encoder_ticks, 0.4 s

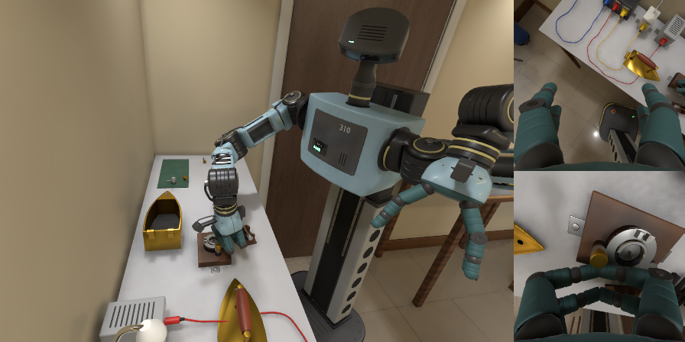R joints 59 12 -68 84 64 -103 155, 435 -7 35, -13 0 -99, -1 -100 0, 0, tips 18 -5 104, 19 4 104, -19 4 106, -19 -4 106. L joints 70 120 -32 139 -68 86 -46, 312 376 319, 43 8 -90, 27 -96 4, 112, tips 19 66 131, 19 -66 131, -19 -66 131, -19 66 131. Torso joints 661. Base. Camera 720 496 583, -51 -73 -46, -84 53 10
2715,2183,1276,3005,2781,876,3814,0,18,-5,104,19,4,104,-19,4,106,-19,-4,106,2841,3417,1680,3633,1269,3031,1524,112,19,66,131,19,-66,131,-19,-66,131,-19,66,131,661,0,0,2048

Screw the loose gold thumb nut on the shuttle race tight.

2723,2174,1278,2982,2783,876,3801,21,18,-23,109,19,22,109,-19,23,109,-19,-23,109,2837,3414,1680,3632,1266,3031,1525,112,19,66,131,19,-66,131,-19,-66,131,-19,66,131,661,0,0,2048
